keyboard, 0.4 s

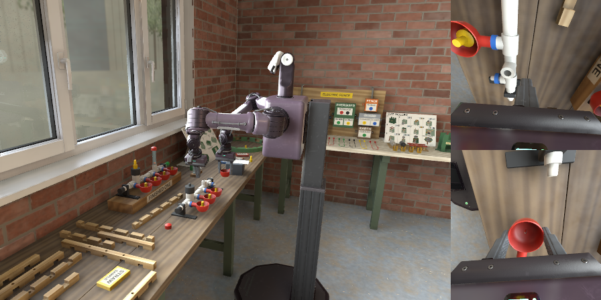R 12 626 1776, 0 100 0, -95 0 31, 58. L -135 588 1603, 9 97 24, -95 1 31, 0. Base. Camera 692, 1 27 96, 100 -2 0

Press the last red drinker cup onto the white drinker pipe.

R> d2 r30 s27 e38 x10 L> d10 f54 w31
